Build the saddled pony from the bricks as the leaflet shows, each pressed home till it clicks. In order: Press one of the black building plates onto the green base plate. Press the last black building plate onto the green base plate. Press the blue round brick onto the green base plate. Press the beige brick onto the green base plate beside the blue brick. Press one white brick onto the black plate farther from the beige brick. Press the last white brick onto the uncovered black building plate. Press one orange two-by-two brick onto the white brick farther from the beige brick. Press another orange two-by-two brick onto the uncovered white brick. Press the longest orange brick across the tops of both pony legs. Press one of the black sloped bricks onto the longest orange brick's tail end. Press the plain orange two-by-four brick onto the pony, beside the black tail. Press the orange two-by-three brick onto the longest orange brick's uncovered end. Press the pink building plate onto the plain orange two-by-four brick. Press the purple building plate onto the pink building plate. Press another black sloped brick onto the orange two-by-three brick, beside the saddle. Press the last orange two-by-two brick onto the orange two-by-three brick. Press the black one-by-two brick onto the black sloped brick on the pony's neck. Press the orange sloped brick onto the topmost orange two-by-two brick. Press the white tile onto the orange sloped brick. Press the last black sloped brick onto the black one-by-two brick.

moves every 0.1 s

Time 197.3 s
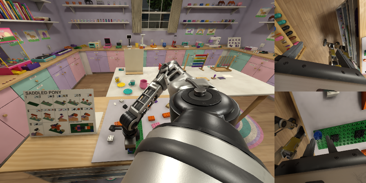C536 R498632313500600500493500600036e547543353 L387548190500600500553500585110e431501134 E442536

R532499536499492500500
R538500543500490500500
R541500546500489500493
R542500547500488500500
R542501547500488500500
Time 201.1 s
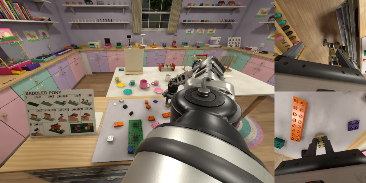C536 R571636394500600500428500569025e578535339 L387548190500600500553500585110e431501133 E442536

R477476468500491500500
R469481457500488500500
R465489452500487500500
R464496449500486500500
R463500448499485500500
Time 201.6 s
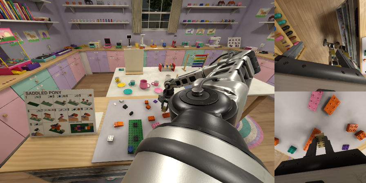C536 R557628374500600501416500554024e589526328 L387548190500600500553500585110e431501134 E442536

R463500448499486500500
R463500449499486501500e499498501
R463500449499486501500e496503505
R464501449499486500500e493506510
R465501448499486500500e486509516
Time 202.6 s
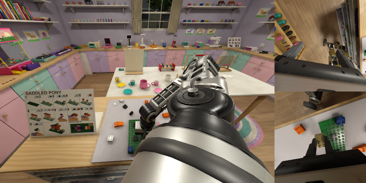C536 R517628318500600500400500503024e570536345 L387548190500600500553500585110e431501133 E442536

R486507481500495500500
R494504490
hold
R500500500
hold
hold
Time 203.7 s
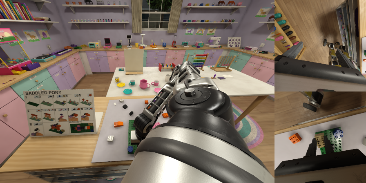C536 R511636311500600500400500496024e560543349 L387548190500600500553500585110e431501133 E442536

R500506501
R500502500
hold
R500502499
R501502499
hold
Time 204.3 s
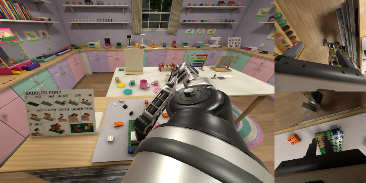C536 R511637311500600500400500496024e559544349 L387548190500600500553500585110e431501134 E442536

R502503500
R501509500
R501516500500500500500e490505503
R501517500
hold
hold
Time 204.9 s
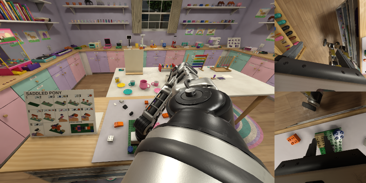C536 R511638311500600501400500496024e558544350 L387549190500600500553500585110e431501134 E442536

R501517500
R501516500
R501509500
R501502500
R501501500
hold
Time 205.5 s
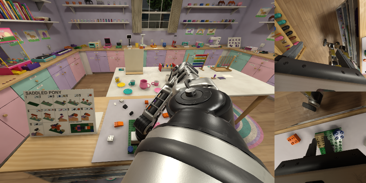C536 R511637311500600500400500496024e559544349 L387548190500600500553500585110e431501133 E442536

R500502500
R500502499
hold
R501502498
R502502499
R502503500
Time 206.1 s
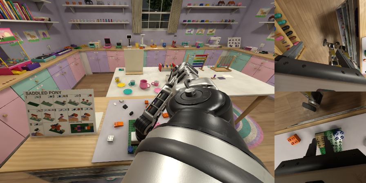C536 R511637311500600500400500496024e559544349 L387548190500600500553500585110e431501134 E442536

R502510500
R500517500
R500515500
R500516500499500500500
hold
hold
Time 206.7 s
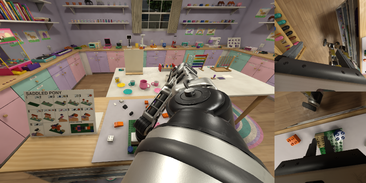C536 R511639311500600501400500496024e558545350 L387549190500600500553500585110e431501134 E442536

R500508500
R500501500
R500500500
R500500500499500500512
hold
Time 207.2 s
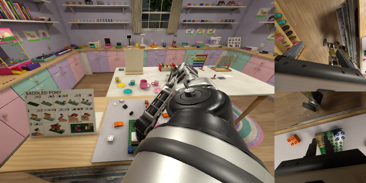C536 R512638311500600500400500496025e558544349 L387548190500600500553500585110e431501134 E442536

hold
hold
R500499500
R500497500
R499494500
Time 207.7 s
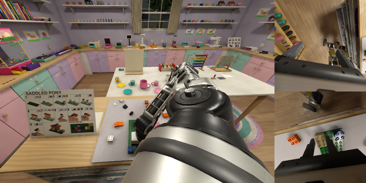C536 R512637311500600500400500496036e559544349 L387548190500600500553500585110e431501133 E442536

R498490501
R496487502
R486490505
R473494509500501500500
R459498513500502500500
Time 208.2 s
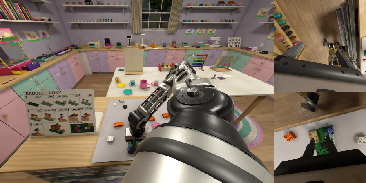C536 R503632314500600500400500497036e557543350 L387548190500600500553500585110e431501133 E442536

R448500516500503500493e456508510
R443500518500503500500e453505509
R443500519501503500500
R446504518501503500500
R452508516500502500500
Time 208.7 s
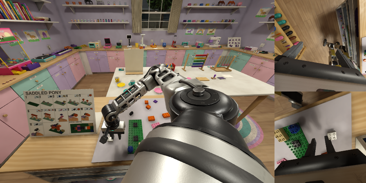C536 R472633324500600500400500503029e532547354 L387548190500600500553500585110e431501133 E442536

R465509511500502500500
R479508507
R491505503500500501500
hold
hold
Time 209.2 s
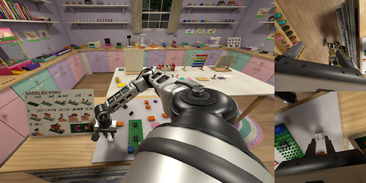C536 R464636326500600500400500504029e523549352 L387548190500600500553500585110e431501133 E442536

hold
R500500501
R500501500
R500505499
R500509499
R499509499
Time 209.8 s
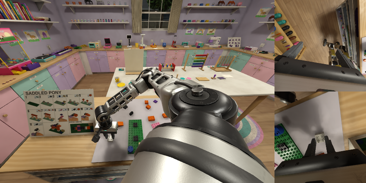C536 R464639326500600500400500504029e523550352 L387548190500600500553500585110e431501133 E442536

R500507499
R500504500
hold
R500501500500500500471
hold
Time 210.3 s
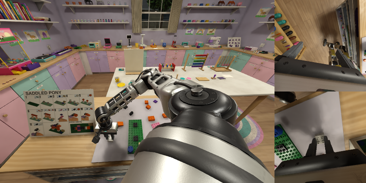C536 R464640326500600500400500504024e522551352 L387548190500600500553500585110e431501134 E442536

hold
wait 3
R501497501
R503492503
R511483508500499500500
R521477513
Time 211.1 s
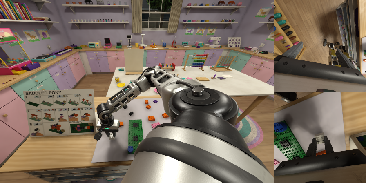C536 R468634328500600500400500503024e526549353 L387548190500600500553500585110e431501133 E442536

R532477521500498500500
R541483527500497500500
R546490530500497500500
R547497530500497499500
R544502528500497499500
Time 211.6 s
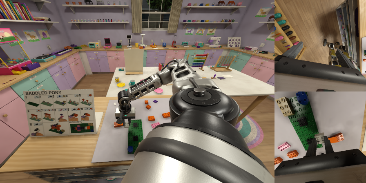C536 R491628343500600500400500498024e552540352 L387548190500600500553500585110e431501133 E442536

R538505525500498500500
R527506518500499500500
R516506511
R507504505
hold
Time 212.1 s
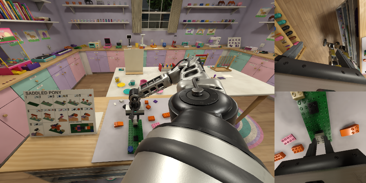C536 R502631350500600500400500496024e563538348 L387548190500600500553500585110e431501133 E442536

hold
R500500500500499500500
hold
hold
R500509500
R500516501
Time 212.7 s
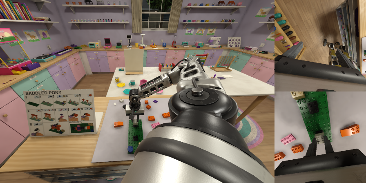C536 R502632351500600500400500495024e563538348 L387548190500600500553500585110e431501134 E442536

R500514501
R500507501
R500502499
R499502499
R500502498
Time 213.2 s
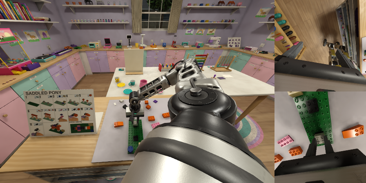C536 R502636351500600500400500495024e561539349 L387548190500600500553500585110e431501134 E442536

hold
R501502498
R502503499
R501508500
R501512499
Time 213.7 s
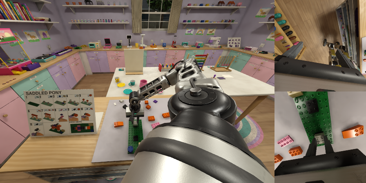C536 R502636351500600500400500495024e561539349 L387548190500600500553500585110e431501134 E442536

R501513499
hold
hold
R501507499
R501501499
hold
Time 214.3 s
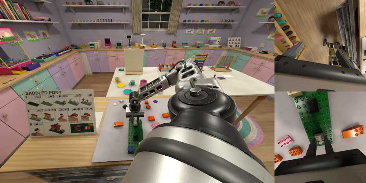C536 R502635351500600500400500495024e561539349 L387548190500600500553500585110e431501133 E442536

R500501500500501500500
hold
R499502499
R500502498
hold
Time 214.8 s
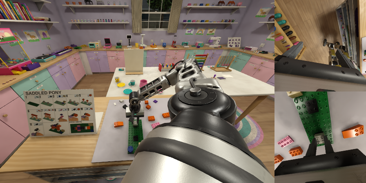C536 R502636351500600501400500496024e561539349 L387548190500600500553500585110e431501134 E442536

R501502499
R502503499
R501508500
R501513500
R501515500
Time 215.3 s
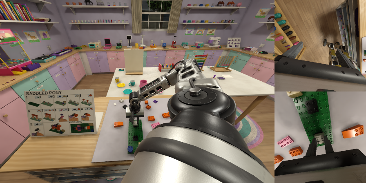C536 R501636351500600501400500496024e561540350 L387548190500600500553500585110e431501134 E442536

hold
hold
hold
R501508500
R501502500
R501501500
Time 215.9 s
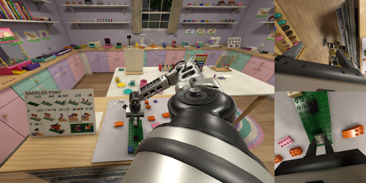C536 R502635350500600500400500496024e561539349 L387548190500600500553500585110e431501133 E442536

R500501501
R499501500
hold
R499501499
R500501498
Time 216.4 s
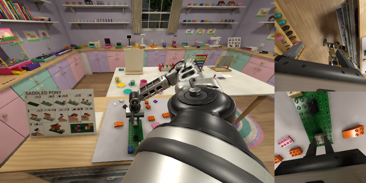C536 R502636350500600500400500496024e561539349 L387548190500600500553500585110e431501134 E442536

R501501499
R502502500
R501508500
R500514500e490502504
R500513500
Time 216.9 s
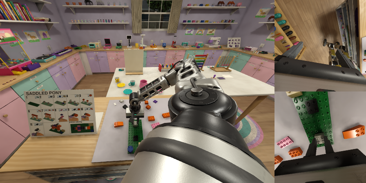C536 R502637351500600501400500496024e560540350 L387549190500600500553500585110e431501134 E442536

hold
hold
hold
R501506500
R500501500499500500512
R500500500
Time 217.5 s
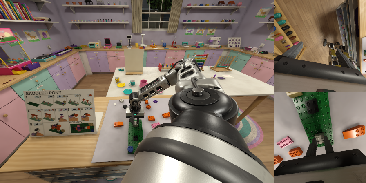C536 R502637350500600500400500496033e560539349 L387548190500600500553500585110e431501133 E442536

hold
hold
R500497500
R501489500
R503478502
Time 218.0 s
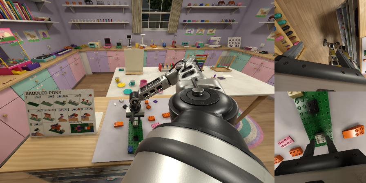C536 R502635350500600500400500496036e562538349 L387548190500600500553500585110e431501133 E442536

R512464509
R523454516500500500493
R536461523
R544474530
R548487534e529496477
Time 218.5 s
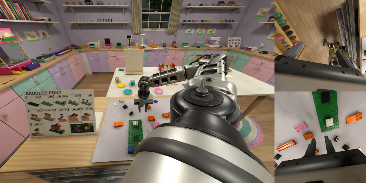C536 R517615361499600500400499496029e580532338 L387548190500600500553500585110e431501134 E442536

R549497534e522498480
R549501533e515498485
R550501534e512499488
R549500534
R548501533
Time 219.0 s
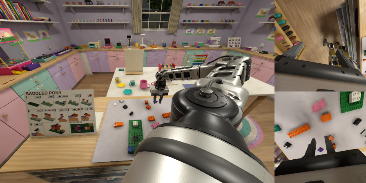C536 R545615379499600499400499496029e588531329 L387549190500600500553500585110e431501133 E442536

R546503531
R541505528
R530506521
R518507513
R508504506
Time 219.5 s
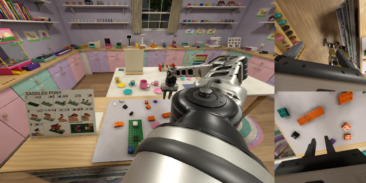C536 R564617392499600499400499496029e587532331 L387549190500600500553500585110e431501133 E442536

Re501503499
R500500500
hold
B500500501
B500500507
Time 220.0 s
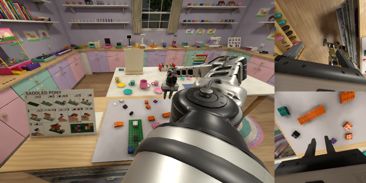C536 R564617393500600500400500496029e587532331 L387548190500600500553500585110e431501133 E442536

B500500519
R499500500 B500500532
R498500500 L500500499 B500500545
B500500555
R499500500 L500500499 B500500563
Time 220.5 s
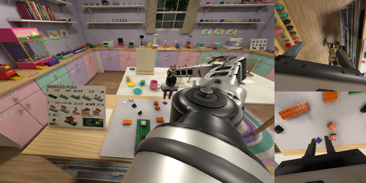C536 R564617393500600500400500496029e587532331 L387548189500600500553500585110e431501133 E442536

B500500569
R499500500 L500500499 B500500572
B500500572
R500500500501499500500 B500500570
B500500566
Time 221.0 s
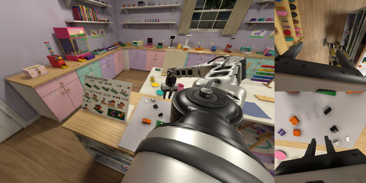C536 R564617393500600500400500496029e587532331 L387548189500600500553500585110e432501133 E442536

R500500500500500500500 B500500559
R501500500 B500500549
L500500501 B500500537
B500500525
R501500500 L500500501 B500500512
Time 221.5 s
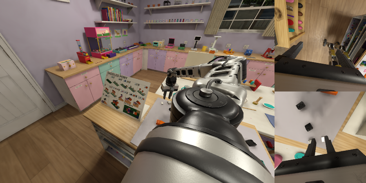C536 R564617393500600500400500496029e587532331 L387548189500600500553500585110e431501133 E442536

R502500499 L500500501
L500500501
R500500500
hold
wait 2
R500501500 L500501500
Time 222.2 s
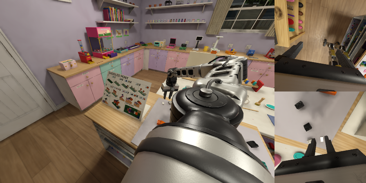C536 R564617393500600500400500496029e587532331 L387548190500600500553500585110e431501133 E442536

R500507500e500507500 L500507500e500507500
R500514500e500514500 L500514500e500514500
R500517500e500518500 L500517500e500518500
R500515500e500516500 L500515500e500516500
R500508500e500510499 L500509500e500509500
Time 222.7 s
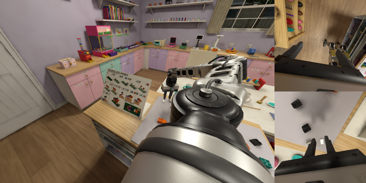C536 R564617393500600500400500496029e587532331 L387548190500600500553500585110e431501133 E442536

R500502500 L500502500
hold
hold
hold
R503500502500506500500
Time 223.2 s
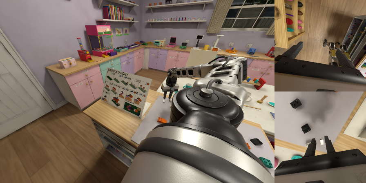C536 R564617393500600500400500497029e587532331 L387548190500600500553500585110e431501133 E442536

R506500505500514500500
R510500509500525500500
R514501512500534500500
R516501514500540500500
R518500515500542500500
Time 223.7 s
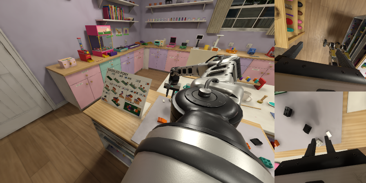C536 R571617398500600500411500546029e584532334 L387548190500600500553500585110e431501133 E442536

R518500515500542500500e491504509
R517500515500542500500e489505511
R516500515500541500500e486504511
R515501514500538499500e484504512
R511503510500528499500e486504510
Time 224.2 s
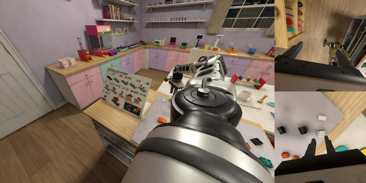C536 R580617407500600500475500597029e577534340 L387548190500600500553500585110e431501134 E442536

R507504506500517500500
R504503504501508500500
hold
R500500500500500500500
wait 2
R499507499500499500500
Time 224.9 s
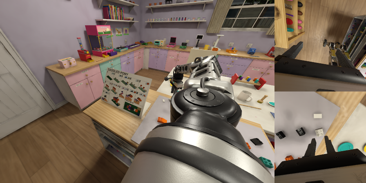C536 R582618408500600500487500599029e574535342 L387548190500600500553500585110e431501134 E442536

R498515498
R498521498500499500500
R499523499
R500522500500499500500
R500519500
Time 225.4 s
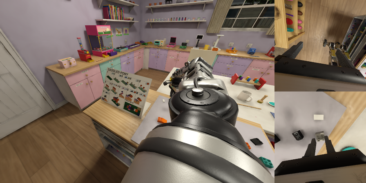C536 R581629407500600500485500599029e567538346 L387548190500600500553500585110e431501133 E442536

R500512500
R500506500
hold
R500502500500500500471
hold
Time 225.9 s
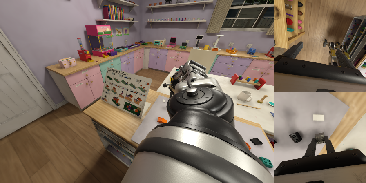C536 R581632407500600500484500599024e565541347 L387548190500600500553500585110e431501134 E442536

hold
hold
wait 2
R500498499
R499493497499500500500
R498487490499502500500
